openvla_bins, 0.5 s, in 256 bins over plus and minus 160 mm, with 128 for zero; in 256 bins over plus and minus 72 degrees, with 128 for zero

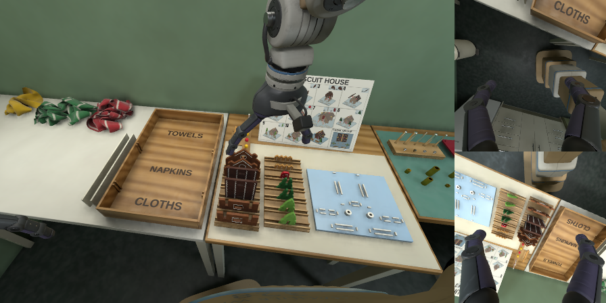R 90 -12 424, 0 66 75, -98 15 -13, 126, tips 0 -83 141, 0 86 140. L -390 157 342, 0 65 76, 97 -20 17, 121, tips 0 69 146, 0 -69 147. Base. Camera 675, 0 -65 -76

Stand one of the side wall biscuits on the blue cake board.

102 198 190 128 140 142 237 128 142 134 128 108 136 128 128 128 128 128 128 243 128 128 128 128 128 128 128 128 128
